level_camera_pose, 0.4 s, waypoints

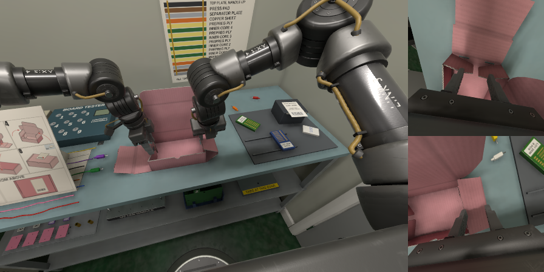R 14 440 413, 1 94 35, 98 -9 19, 41. L -208 466 387, 14 99 4, -20 -1 98, 53. Base. Head -10 47. Camera 539, 0 73 68, 100 0 0
R504610353501594535598491519041 L448617347514599504480499598053 B500500500 E500500

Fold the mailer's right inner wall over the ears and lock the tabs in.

R504605355493593535598501519066 L448619347514599503480500598054
